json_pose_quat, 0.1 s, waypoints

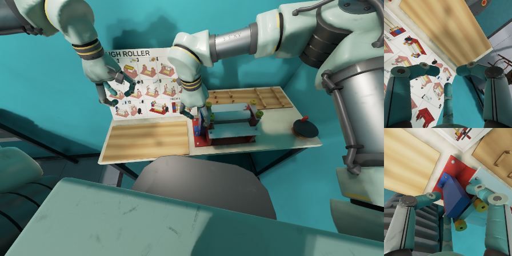R 422 49 123, 5 -15 -99, 26 -95 16, 64, tips 0 -24 145, 44 23 146, -42 22 146. L 391 328 198, 0 -1 -100, -100 -5 0, 35, tips 0 26 133, 22 -13 132, -22 -13 133. Base. Camera 96 15 514, 56 10 -83, 18 -98 0
{"right": {"position": [0.422, 0.049, 0.123], "rotation": [0.077, 0.988, 0.132, 0.017], "gripper": 0.064, "thumb": [0.000, -0.024, 0.145], "index": [0.044, 0.023, 0.146], "middle": [-0.042, 0.022, 0.146]}, "left": {"position": [0.391, 0.328, 0.198], "rotation": [0.002, 0.725, -0.688, 0.003], "gripper": 0.035, "thumb": [0.000, 0.026, 0.133], "index": [0.022, -0.013, 0.132], "middle": [-0.022, -0.013, 0.133]}, "base": [0.000, 0.000, 0.000]}

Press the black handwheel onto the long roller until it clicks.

{"right": {"position": [0.421, 0.051, 0.146], "rotation": [0.075, 0.988, 0.135, 0.023], "gripper": 0.077, "thumb": [0.000, -0.040, 0.146], "index": [0.047, 0.027, 0.146], "middle": [-0.045, 0.025, 0.146]}, "left": {"rotation": [0.001, 0.727, -0.687, -0.002], "gripper": 0.036}, "base": [0.001, 0.000, -0.001]}
